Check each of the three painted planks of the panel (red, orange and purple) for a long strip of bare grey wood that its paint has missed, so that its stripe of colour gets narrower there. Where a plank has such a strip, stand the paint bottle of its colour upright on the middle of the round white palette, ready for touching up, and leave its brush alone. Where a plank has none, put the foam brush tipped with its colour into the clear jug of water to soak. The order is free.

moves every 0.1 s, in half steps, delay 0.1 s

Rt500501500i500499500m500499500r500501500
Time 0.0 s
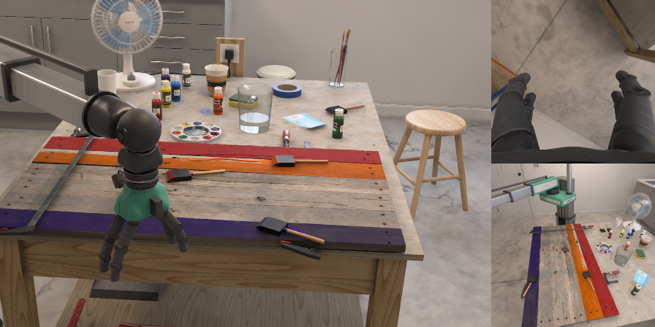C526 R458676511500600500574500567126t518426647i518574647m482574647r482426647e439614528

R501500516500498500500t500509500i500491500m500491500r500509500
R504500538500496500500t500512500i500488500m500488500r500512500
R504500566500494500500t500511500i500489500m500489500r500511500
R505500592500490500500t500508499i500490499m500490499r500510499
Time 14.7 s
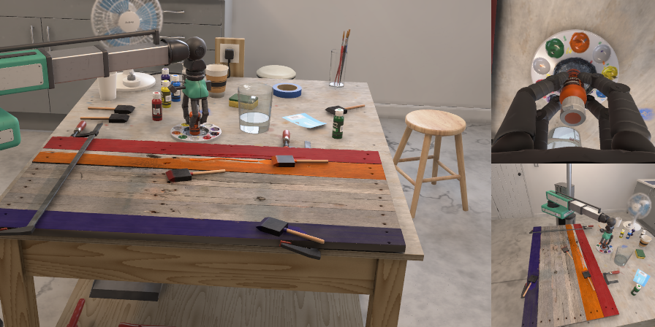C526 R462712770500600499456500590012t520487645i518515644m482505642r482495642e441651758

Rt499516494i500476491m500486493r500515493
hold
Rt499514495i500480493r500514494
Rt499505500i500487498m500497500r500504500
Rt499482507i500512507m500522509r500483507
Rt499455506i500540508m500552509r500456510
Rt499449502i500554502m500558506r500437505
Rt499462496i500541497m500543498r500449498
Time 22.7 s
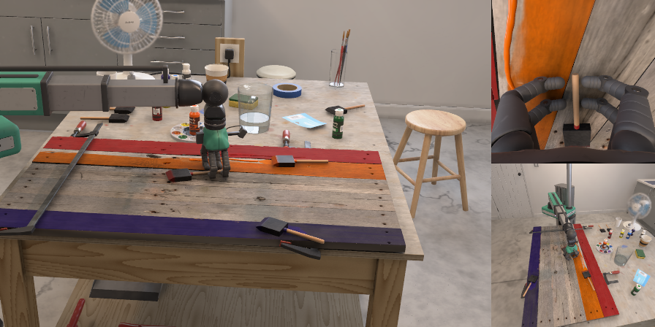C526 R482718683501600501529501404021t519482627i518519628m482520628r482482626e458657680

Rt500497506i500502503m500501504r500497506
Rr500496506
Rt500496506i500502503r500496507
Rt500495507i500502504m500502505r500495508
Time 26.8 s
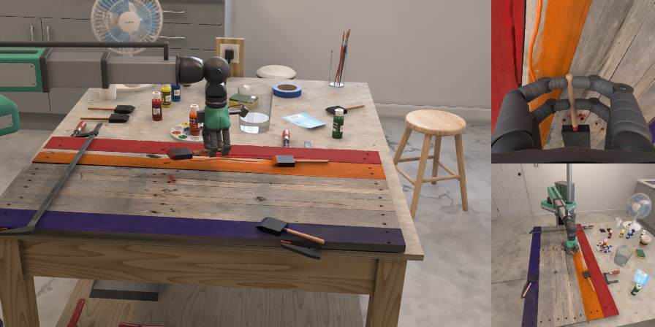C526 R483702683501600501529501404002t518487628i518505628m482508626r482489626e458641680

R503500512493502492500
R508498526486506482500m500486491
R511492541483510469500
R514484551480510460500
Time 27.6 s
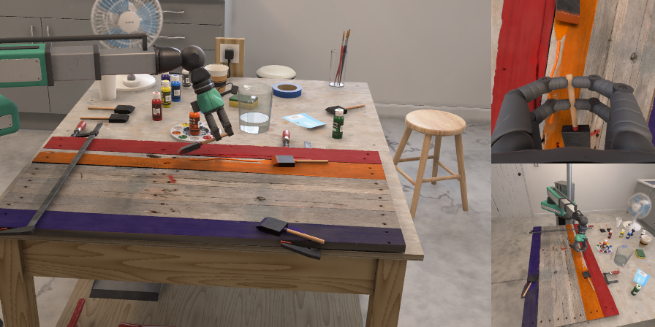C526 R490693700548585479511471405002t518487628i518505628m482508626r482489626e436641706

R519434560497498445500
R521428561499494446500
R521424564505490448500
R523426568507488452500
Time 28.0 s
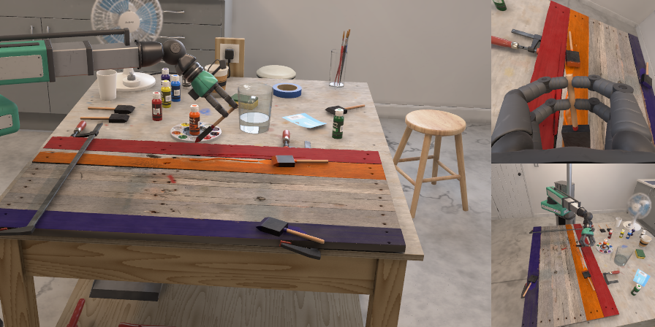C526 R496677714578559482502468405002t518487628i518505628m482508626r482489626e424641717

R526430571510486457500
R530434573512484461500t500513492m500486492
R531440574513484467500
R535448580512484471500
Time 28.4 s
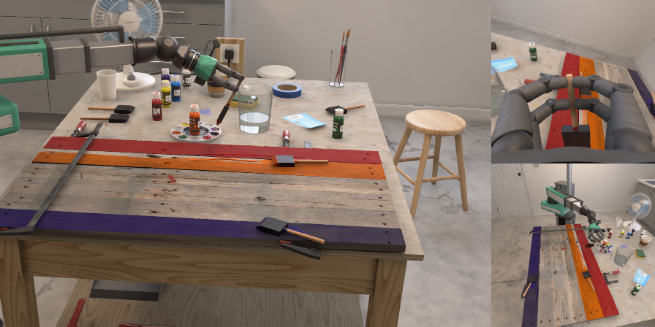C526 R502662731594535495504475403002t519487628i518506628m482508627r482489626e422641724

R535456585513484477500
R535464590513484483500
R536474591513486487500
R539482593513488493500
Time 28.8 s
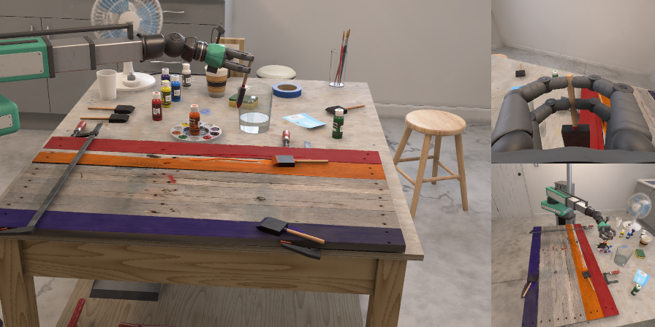C526 R510654751597522509512484402002t519487628i518506628m482508627r482489627e428641735

R540490596512490497500
R540494596511492499500
R537494596513492500500
R538494592513494500500
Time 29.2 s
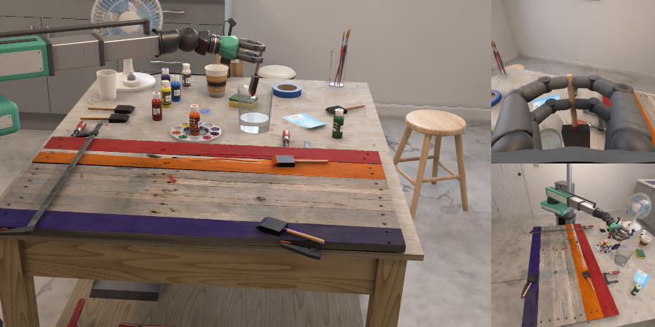C526 R519652773597519517519493402002t519487628i518506628m482508627r482489627e438641750

R533496581510494500500
R526498565510494500500
R515498539
R507498518
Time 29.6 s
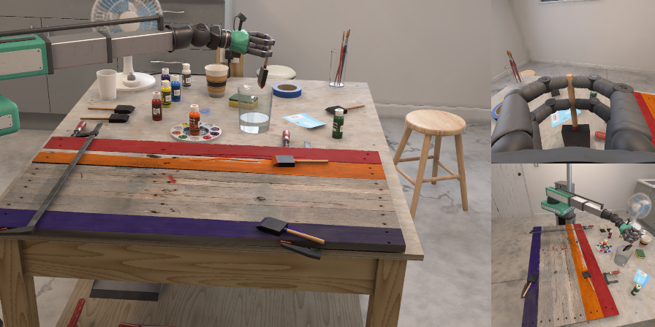C526 R525652787596518522522500402002t519487628i518506628m482508627r482489627e445641761

hold
R500500500
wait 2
R500504500
R500514500e501514498
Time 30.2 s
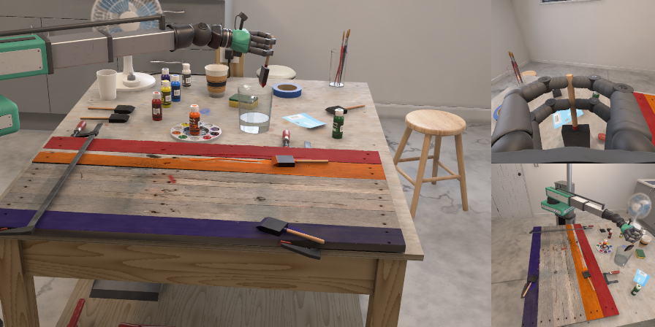C526 R525652788596517522522500402002t519487628i518506628m482508627r482489627e445641762

R500528500e500528500
R500542500t500513491m500487492e501538498
R500552500e501544498
R500556500e503544500
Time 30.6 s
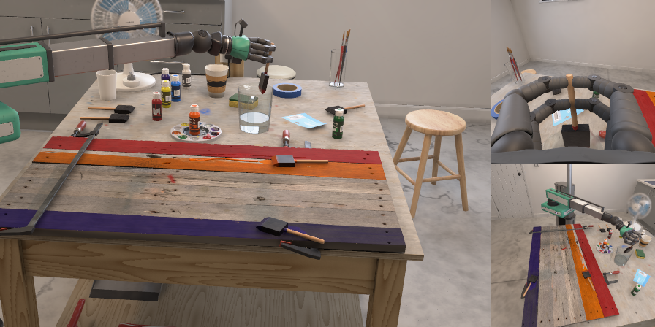C526 R525660788596518522522500402003t519487627i518506628m482508627r482489627e445649762

R500554500e501544498
R500550500e501542498
R500548500e501542498
R500546500e500542500
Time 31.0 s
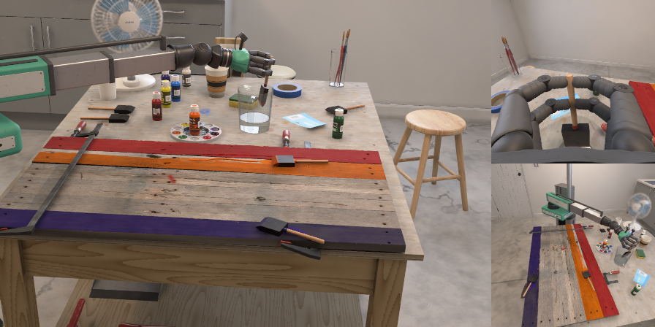C526 R525671788596519522522500402003t519487627i518506628m482508627r482489627e445659762

R500548500e500542500
R500550500e500542500
R500542500e500542500
R500530500e498538499
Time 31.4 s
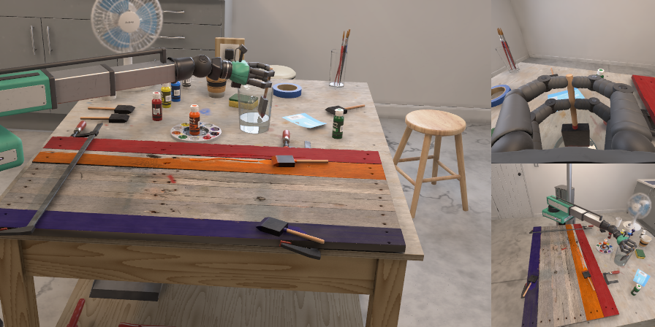C526 R525680788596518522522500402003t519487627i518506628m482508627r482489627e445669762

hold
R500502500
hold
hold
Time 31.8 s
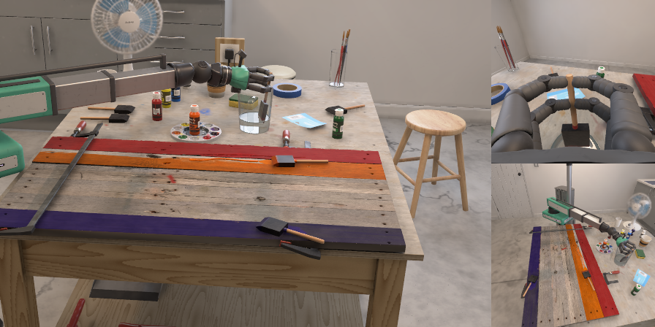C526 R525682788596517522522500402003t519487627i518506628m482508627r482489627e445671762

hold
Rt499508495i500488493m500492496r500509495
Rt500501500i500498500m500499500r500501500
Rt500499500i500501500m500501500r500499500
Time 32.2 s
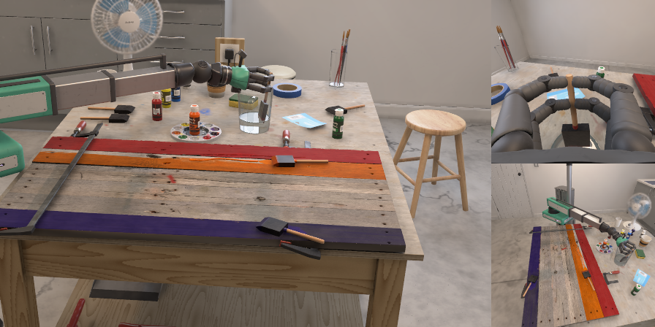C526 R525682788596517522522500402004t519486628i518506629m482509628r482489627e445671762

Rt500497500i500502499m500502499r500498500
Rt500496501i500503499m500503499r500497500
Rt500494501i500508500m500508501r500494501
Rt500494502i500512501m500509502r500492502
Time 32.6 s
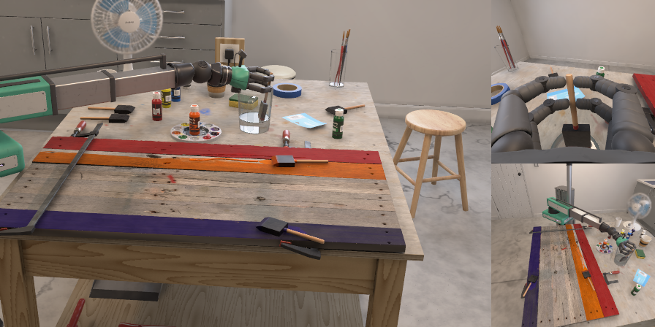C526 R525682788596517522522500402012t519482629i518510629m482513627r482486627e445671762

Rt500498501m500508502r500491503
Rt500500501i500507501m500507502r500491503
Ri500503501m500506503r500492503
Rm500506503r500493503
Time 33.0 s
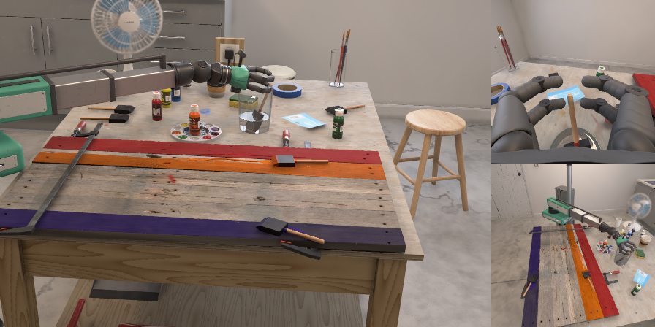C526 R525682788596518522522500403025t519479630i518520630m482518629r482479629e445671762

Rm500506503r500494503
Rm500506503r500494503
hold
Rm500507502
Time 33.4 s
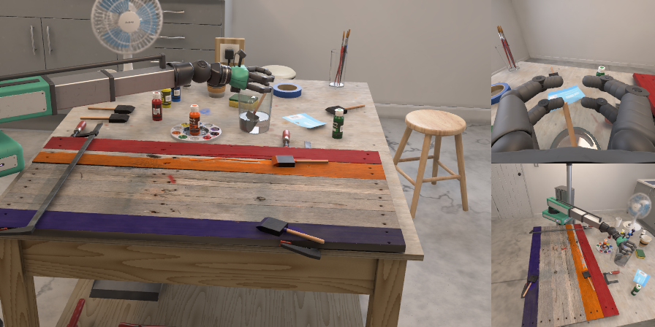C526 R525682788596518522522500403025t519479630i518521630m482520631r482478631e445671762

R504498501
R504490501m500507502e503490500
R504474501e503474500
R503456500m500501500r500499500e501462498
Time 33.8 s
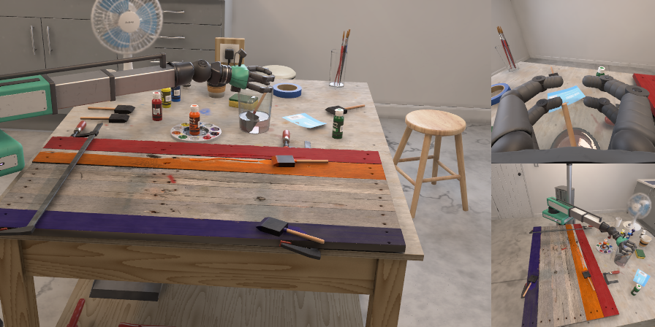C526 R525680788596518522522500402025t519479630i518521630m482526632r482473633e445669762

R498446499m500497498r500505498e498456499
R500444500m500495498e498456499
R500446500e498456499
R500450500e498458499
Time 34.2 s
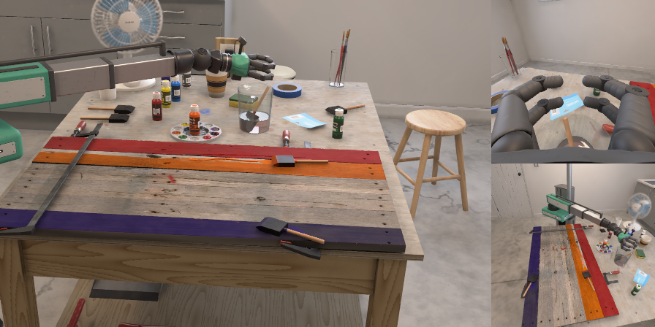C526 R525668788596516522522500402025t519479630i518521630m482522631r482478631e445659762

R500450500r500501500e498458499
R500452500r500501500e500458500
R500452500e500458500
R500452500e500458500
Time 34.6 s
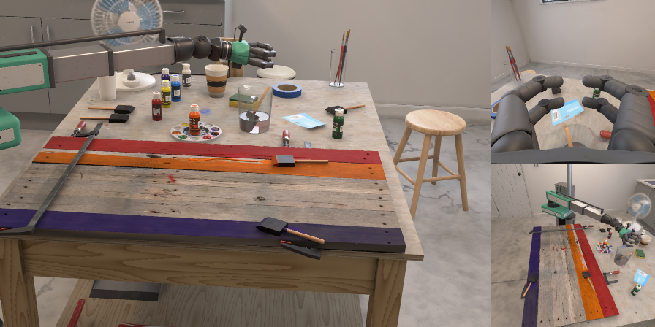C526 R525658788596516522522500402025t519480630i518521630m482521631r482479631e445649762

R500454500e500458500
R500460500e501458498
R500472500e501464498
R500486500e501484498
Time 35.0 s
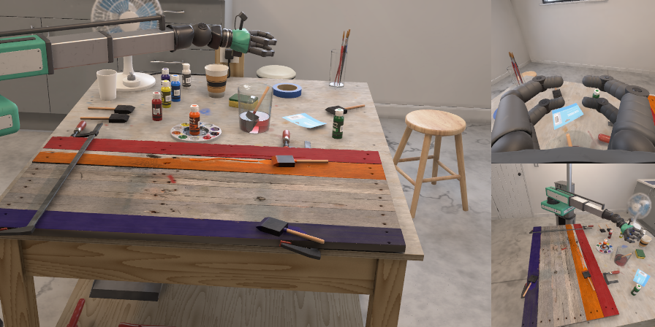C526 R525650788596517522522500402025t519480630i518521630m482521631r482479631e445639762

hold
R500502500
hold
hold
R503504477499504502500
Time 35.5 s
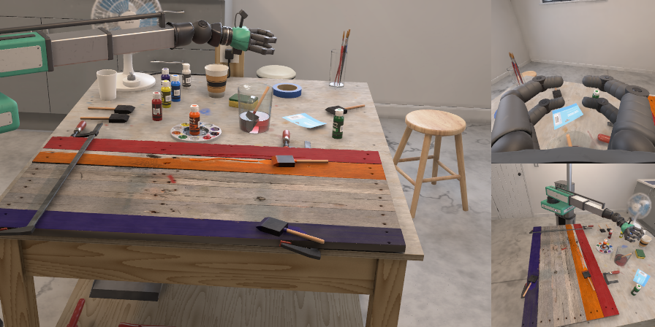C526 R525650788596517522522500402025t519480630i518521630m482521631r482479631e445639762

R505508451498508503500t499502499i500496498m500496498r500504498
R507512422498512506500t499500500i500499500m500499500r500501500
R510516402497516508500t500503499i500495498m500495498r500506498
R512518393494518508500t500499501i500501501m500501501r500500501
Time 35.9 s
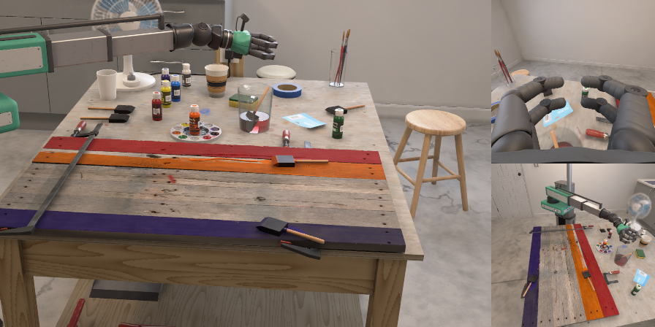C526 R527652772597522513513499401022t518481630i518518630m482519630r482481630e445639752

R512520393493516510500t500500501m500501501
R512520393494516511500
R512520393495518509500
R512520396494518511500r500499500
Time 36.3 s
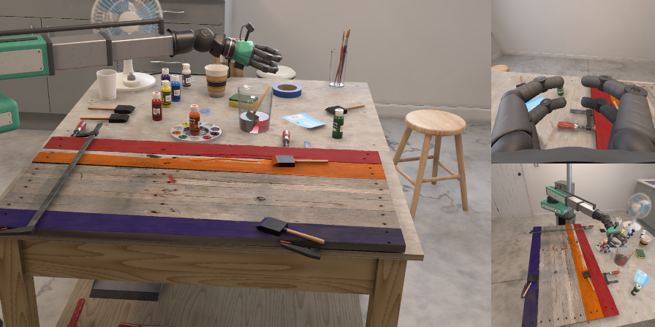C526 R529657747596529499501495400023t518481631i518519630m482519631r482481631e448639738

R513522394496518512500
R512524393496518512500
R510524395497518513500
R512526396496518515500
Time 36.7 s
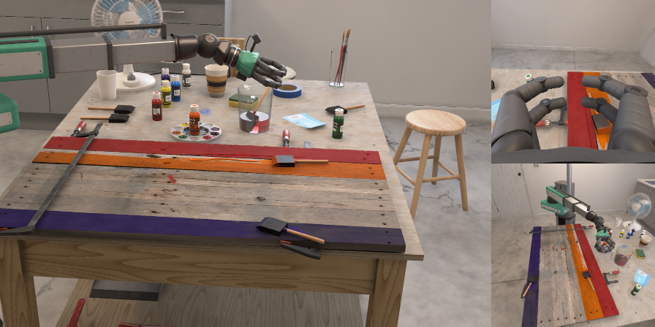C526 R532662723592538486488491401023t518481631i518519630m482520631r482481631e452639724

R512528396495518516500
R514530397497520518500
R514532397500520520500
R514534397500518520500
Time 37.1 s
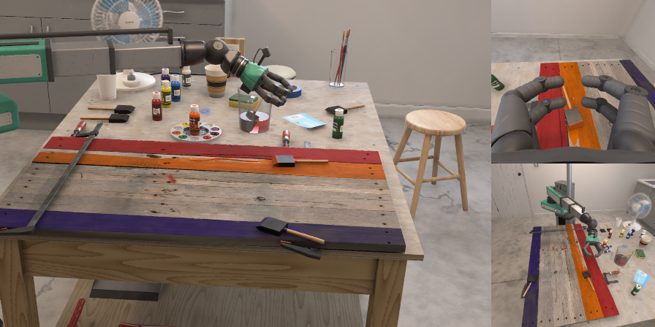C526 R534669700583549473476487404023t518481631i518519630m482520631r482481631e459639710

R511534397501518521500
R512536399502518524500
R512538399502518524500
R514538397503516525500
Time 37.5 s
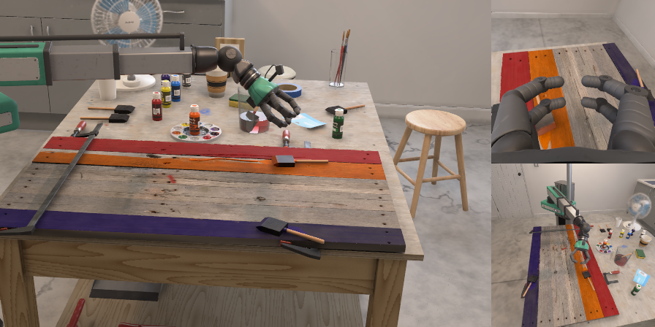C526 R536677676569562463466483408023t518481631i518519630m482520631r482480631e469639695

R512538399505516526500
R512540399506516528500
R514540397508514529500
R515538395511514529500
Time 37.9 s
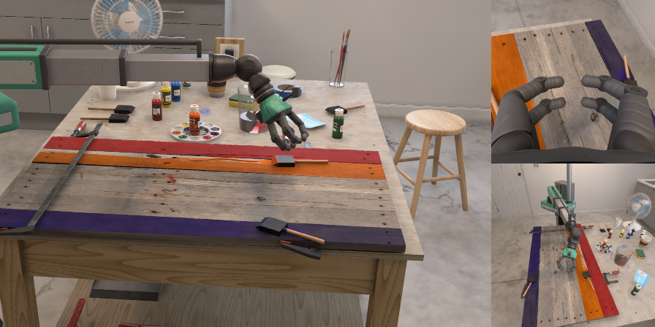C526 R538686653550577460460480411023t518481631i518519630m482520631r482480631e483639677

R515538395512514530500
R515536395514512531500
R515532395517510531500
R514530393518510532500
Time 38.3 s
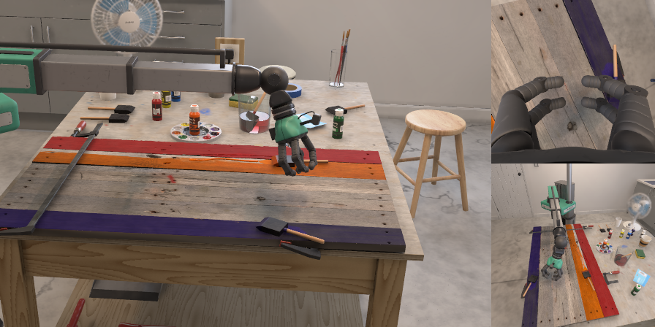C526 R541694630527590466456481412023t518481631i518519630m482520631r482480631e499639653

R516526391520508530500
R517520389522506527500
R513516391523506525500
R510510405523504523500
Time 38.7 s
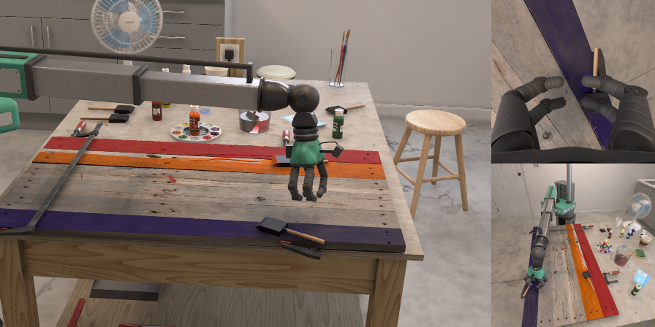C526 R543699606505598481455486412023t518481631i518519630m482520631r482480631e515639623

R510506425518502519500
R505502454511502511500
R503502480
R500500493502500501500
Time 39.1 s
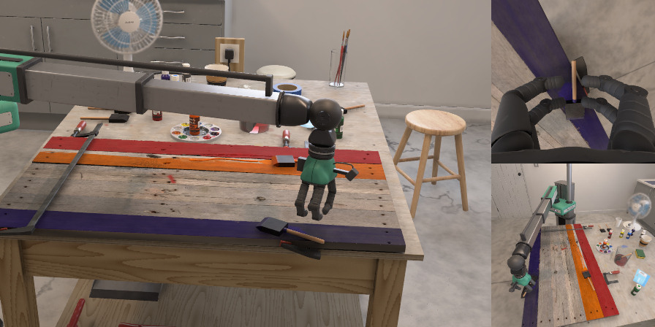C526 R544700595496600491455491411023t518481631i518519630m482520631r482480631e522639607

hold
hold
hold
hold
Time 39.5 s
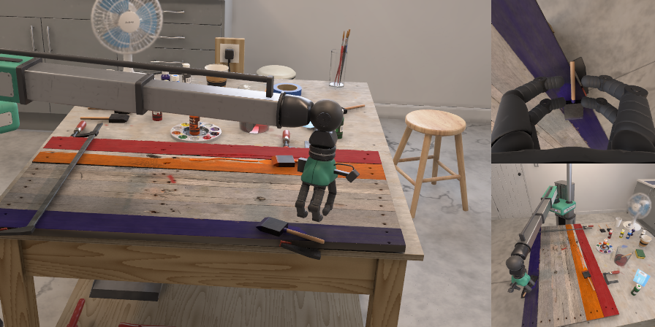C526 R544700595496600492455491411023t518481631i518519630m482520631r482480631e523639606

hold
R500504500
R500516500e500516500
R500532500e500532500
R500548500e500540500
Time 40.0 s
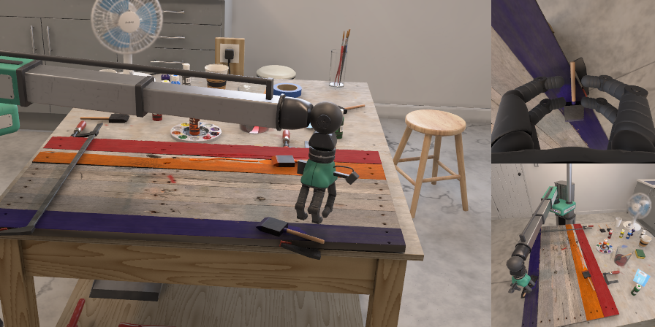C526 R544704595496600492455491411023t518481631i518519630m482520631r482480631e523643606

R500556500e500544500
R500556500e500544500
R500556500e500542500
R500548500e502542501
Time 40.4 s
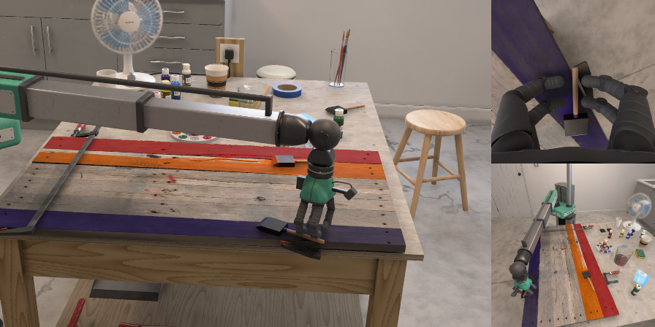C526 R544714595496600492455491411023t518481631i518519630m482520631r482480631e523653606

R500534500e502534501
hold
Rt500497504r500497504
Rt500497504i500498499m500499501r500497504
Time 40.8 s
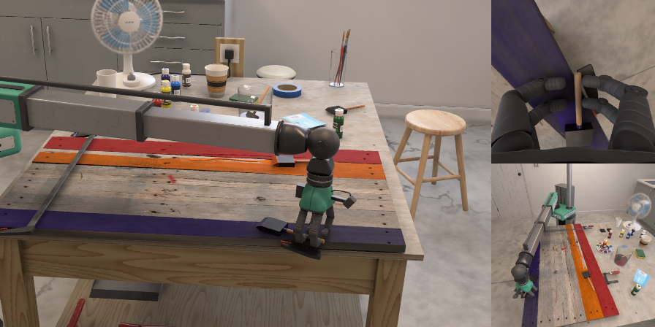C526 R544717596497600493455492411020t518483626i518519630m482520629r482483626e523657606

Rt500500503i500493497m500494499r500502502
Rt500504501i500488494m500489496r500507499
Rt500508499i500483491m500483493r500513496
Rt500512497i500481489m500481490r500518493
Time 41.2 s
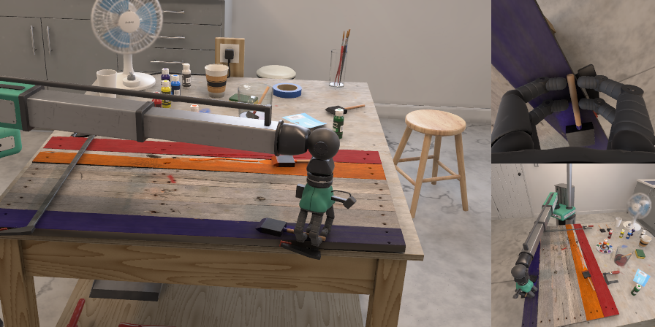C526 R545718596497600494455493411007t518486625i518509625m482511625r482488625e523657606

Rt500512497i500486492m500485492r500516493
Rt500512497i500486493m500486493r500517493
hold
hold
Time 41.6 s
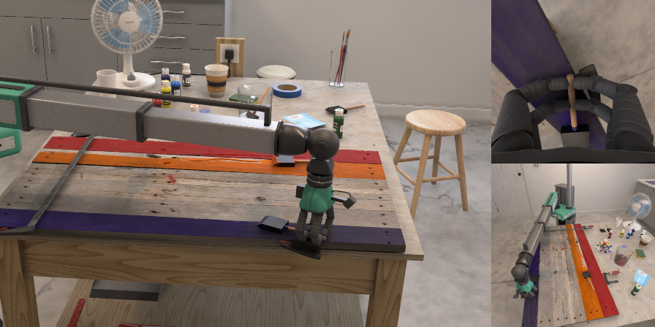C526 R545718596497600494455493411003t518488625i518507625m482508626r482489625e523657606

hold
R496502489
R496490489e498486503
R496472489e499468502
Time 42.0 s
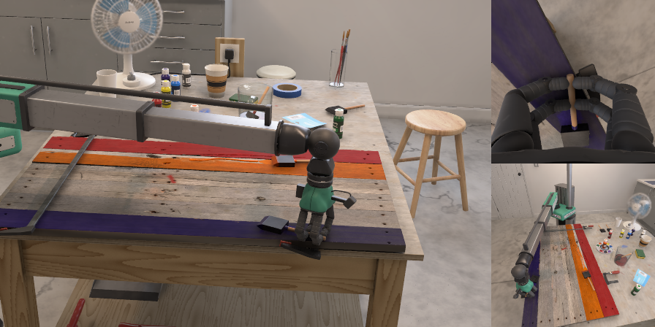C526 R544717595496600493455492411003t518488627i518508626m482509626r482490626e523656606

R498452496e502458504
R499442502t500510494i500484489m500485490r500516490e502454507
R502442501e504456505
R500442500e502456504
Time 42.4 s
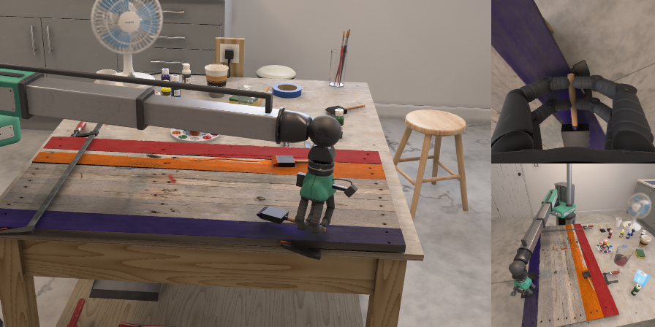C526 R544707595496600491455490411003t518489627i518508627m482509627r482490627e523646607

R500442500500500500500e502456501
R500450500e500458500
R500462500e500462497
hold
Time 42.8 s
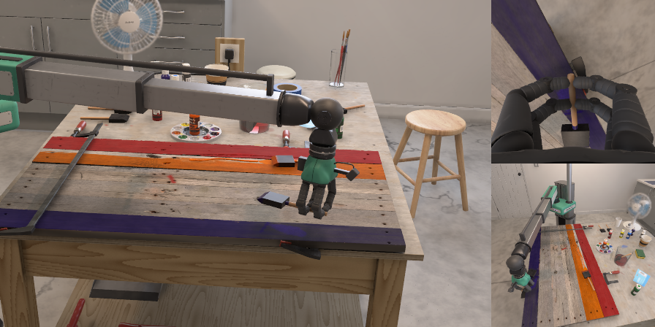C526 R544698595495600491455490411003t518489627i518508627m482509627r482490627e523636607

hold
hold
hold
hold
R497500520492500494500
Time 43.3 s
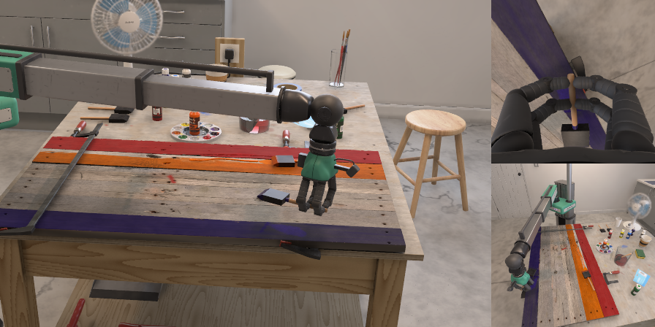C526 R544697595496600491455490411003t518489627i518508627m482509627r482490627e523636607

R492496547484500485500
R486488575474498475500
R483480591469498468500
R482472599467496464500
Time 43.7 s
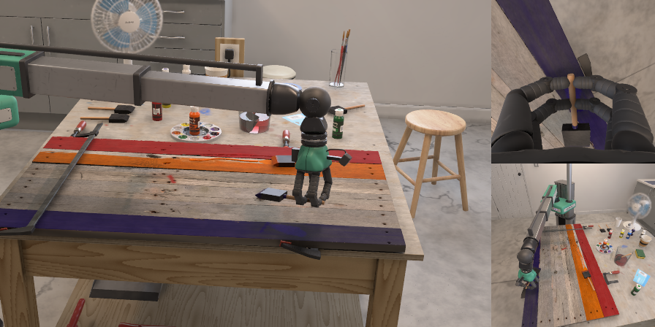C526 R543696607509597477454484413003t518489627i518508627m482509627r482490627e510636630

R482464599469492461500
R483456598473490459500
R483452595476488459500
R482448592479486461500
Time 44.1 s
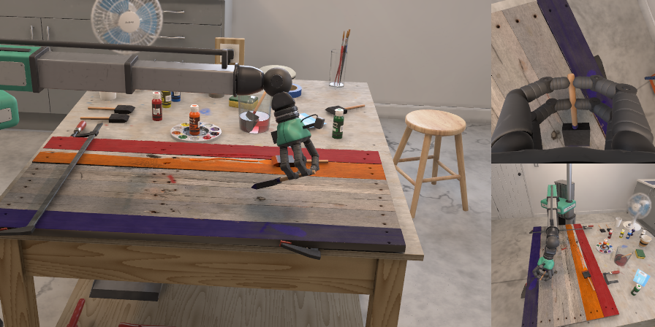C526 R540687628538582458453478414003t518489627i518508627m482509627r482490627e489636658

R483444591482484461500
R485444589485484463500
R483446588488482466500
R485446589490480467500
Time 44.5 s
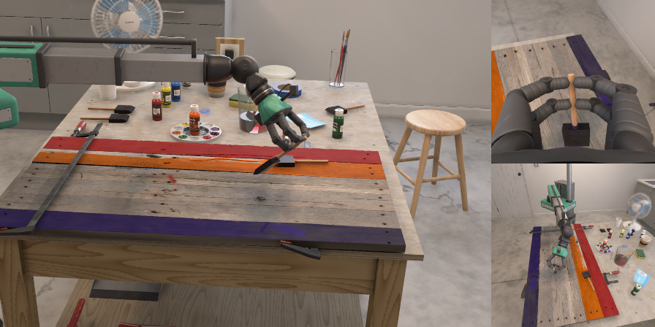C526 R537674648564562454457479412003t518489627i518508627m482509627r482490627e470636677

R483448591492480468500
R484452593494480472500
R485456592495480476500
R485460595497478478500
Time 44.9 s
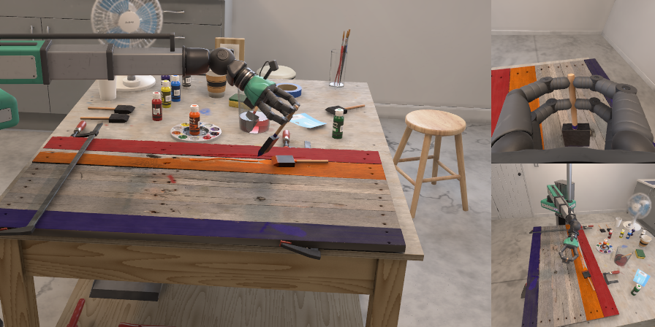C526 R534663669582543463467483407003t518489627i518508627m482509627r482490627e457636690

R484462596499478479500
R484466596499480482500
R484470599501480483500
R484476599503480487500
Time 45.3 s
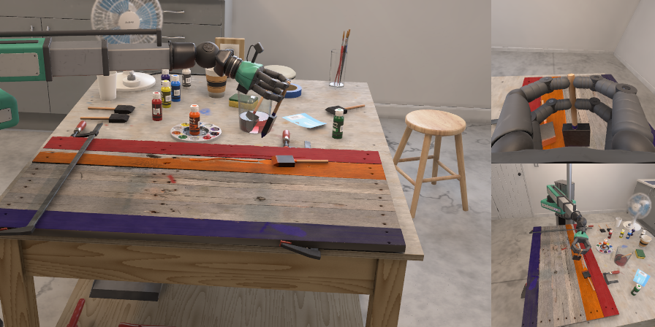C526 R531654691592530476480485403003t518489627i518508627m482509627r482490627e448636702

R483480601501480488500
R485482602503482490500
R485484602505484491500
R485488602505484494500
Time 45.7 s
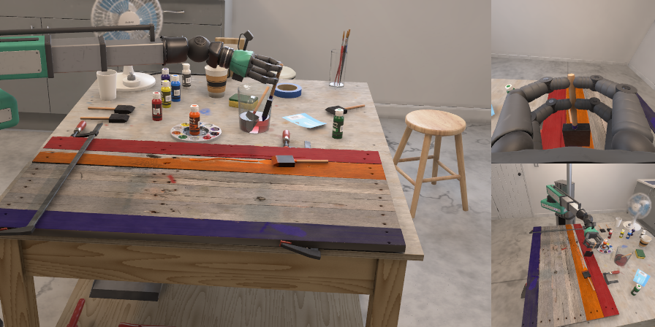C526 R527650714597522490492489401003t518489627i518508627m482509627r482490627e443636715

R484492603504484495500
R484496603504486498500
R485498605504486498500
R485498605506486499500i500484488m500486491
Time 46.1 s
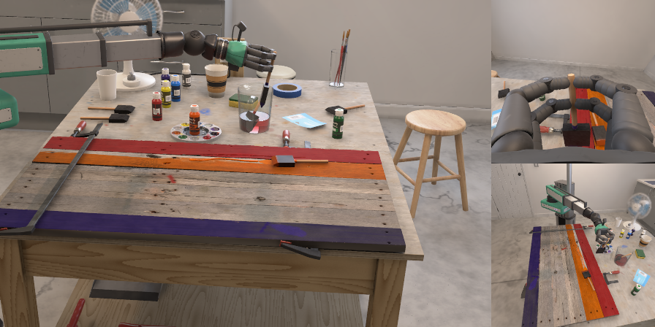C526 R524648737598520501503492400003t518489627i518508627m482509627r482490627e440636729

R485498605506486499500
R484498603506488499500
R485498602506488499500
R485496605506488499500
